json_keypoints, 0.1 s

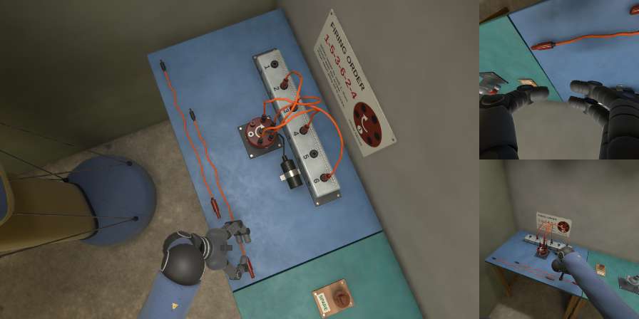R 619 -564 142, 50 -38 -78, 45 88 -15, 32, tips 0 -28 159, 15 27 160, -15 27 160. Base. Camera 651 -466 1121, 9 15 -98, 88 -48 0
{"arm": {"points": [558.8, -518.4, 235.6, 606.9, -587.5, 146.2, 630.3, -541.4, 138.4], "thumb": [0.0, -28.1, 158.7], "index": [15.2, 26.6, 160.0], "middle": [-15.2, 26.7, 159.8]}, "base": [0.0, 0.0, 0.000]}

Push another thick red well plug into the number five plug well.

{"arm": {"points": [561.7, -534.8, 233.8, 599.5, -601.1, 137.6, 628.4, -558.1, 133.4], "index": [15.2, 26.3, 159.9], "middle": [-15.2, 26.4, 159.7]}, "base": [0.0, -0.1, 0.000]}
